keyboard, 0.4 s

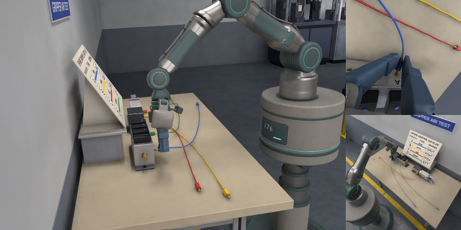R -53 499 1053, 4 98 -20, 18 -21 -96, 12. Base. Camera 554, -1 33 94, 100 4 0

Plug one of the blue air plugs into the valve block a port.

> a10 f1 s2 x12
